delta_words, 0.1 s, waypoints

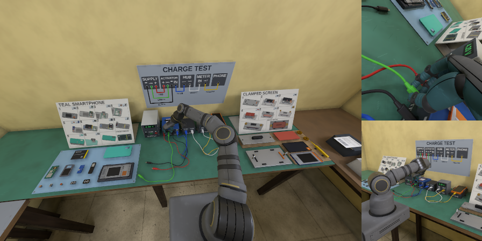R -84 641 533, 0 100 0, -98 0 -18, 5, tips 15 31 104, 21 50 105, 4 48 105. Base. Head -6 44. Camera 690, 0 70 72, 100 0 0

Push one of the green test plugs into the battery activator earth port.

R away 9 cw 1 close 5t501525488i497487495m500490495 B500501500 E502500
